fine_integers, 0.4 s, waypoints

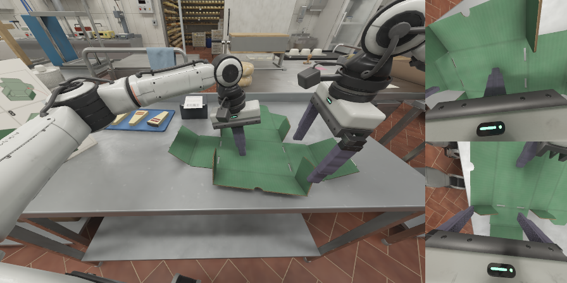R 450 -162 907, 7 0 -100, 100 6 7, 128. L 501 -6 835, 4 -27 -96, -5 96 -27, 0. Base. Head 13 41. Camera 149 18 1173, 74 16 -66, 22 -98 0
44987,-16159,90666,21200,22497,810,12800,50112,-619,83538,-841,30811,-4302,0,0,0,0,2194,7207

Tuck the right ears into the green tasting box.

49776,-15919,91627,21139,22402,999,12800,49901,-538,81830,-781,31011,-4103,11,-3,-1,-3,2188,7206
